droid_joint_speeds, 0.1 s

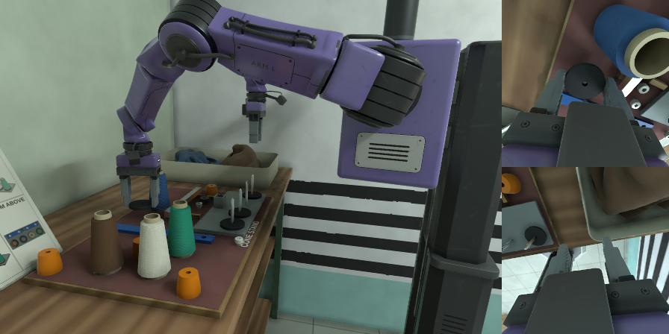R joints 126 58 56 115 -45 -97 70, 454 -239 184, 0 0 -100, 17 -99 0, 50. L joints 110 16 40 70 -33 -69 -12, 604 161 61, 0 0 -100, -91 -42 0, 59. Torso joints 736. Base. Camera 62 762 341, 37 -90 -23, -92 -38 3

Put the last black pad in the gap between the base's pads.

[0.00, 0.01, 0.00, -0.01, 0.00, 0.00, -0.01, 0.47, 0.53, 0.02, 0.05, 0.59, 0.12, -0.11, 0.41, 0.45, -0.001, 0.000, 0.000, 0.00]
